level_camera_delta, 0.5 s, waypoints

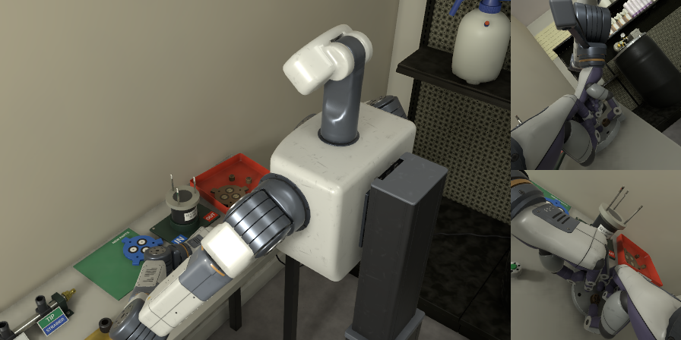R -58 1217 1221, 0 100 0, -53 0 85, 15, tips 18 26 106, 17 68 108, 6 44 74, -10 41 65, -22 39 59. L -88 1201 1210, 50 76 43, -57 65 -49, 0, tips 21 -44 80, 18 -48 125, 6 -44 74, -10 -40 66, -22 -39 59. Base. Camera 1227, -1 61 80, 100 1 0

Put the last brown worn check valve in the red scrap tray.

R500502500500500500499t500500500m500500500r500500500l500500499 L500500500t500501500i500500500m500500500r500500500l500500500 B500500500
